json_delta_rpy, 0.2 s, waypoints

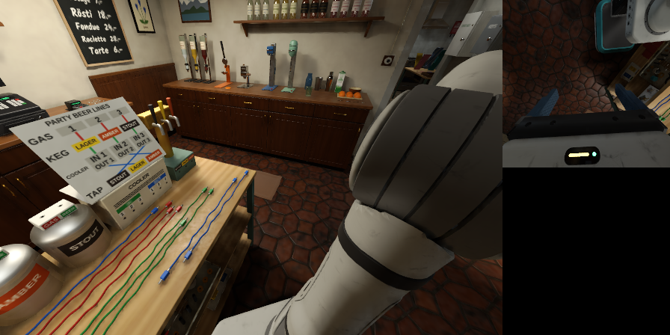R 243 -361 1167, 0 0 -100, 0 100 0, 110. Base. Camera 8 129 1470, 78 -20 -60, -24 -97 0

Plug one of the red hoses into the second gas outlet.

{"arm": {"position": {"x": 0.5, "y": -0.2, "z": -0.4}}, "base": {"forward": 11.3, "left": 0.6, "turn_left": 5.0}}
